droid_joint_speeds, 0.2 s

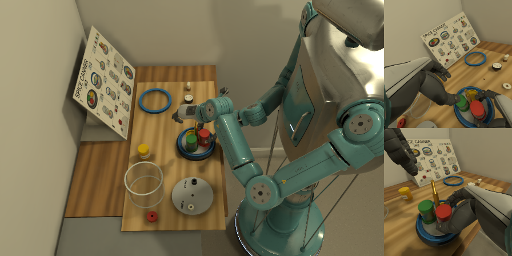R joints 2 10 -48 109 -44 -79 126, 410 -80 77, 60 34 -72, 49 -87 -1, 52, tips 15 13 124, 24 80 126, 7 80 125. L joints 51 15 -62 102 30 -73 60, 467 -53 200, -7 -32 -95, -96 27 -2, 52, tips 15 -13 125, 21 -80 125, 4 -80 125. Torso joints 438. Base. Camera 478 749 1180, -1 -62 -79, -100 3 -1

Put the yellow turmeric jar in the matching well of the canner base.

[-0.07, 0.04, 0.01, 0.27, 0.01, -0.13, -0.14, 0.45, 0.000, 0.000, 0.000, 0.000, 0.000, 0.000, 0.000, 0.000, 0.000, 0.00, 0.00, 0.00, 0.00, 0.00, 0.00, 0.00, 0.46, 0.000, 0.000, 0.000, 0.000, 0.000, 0.000, 0.000, 0.000, 0.000, 0.000, 0.000, 0.000, 0.00]
